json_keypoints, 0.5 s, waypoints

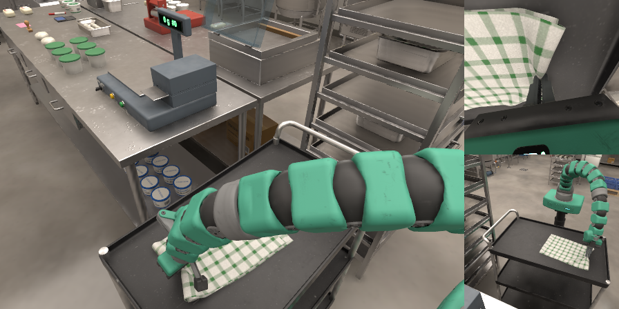R 617 328 874, 33 1 -94, -6 100 -1, 4. Camera 213 500 1578, 59 -51 -63, -65 -76 0
{"arm": {"points": [577.9, 326.6, 987.6, 617.9, 315.9, 874.4, 616.5, 340.0, 874.2]}}

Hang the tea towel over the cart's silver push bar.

{"arm": {"points": [525.4, 333.3, 986.8, 565.5, 323.7, 873.3, 564.0, 349.4, 873.5]}}
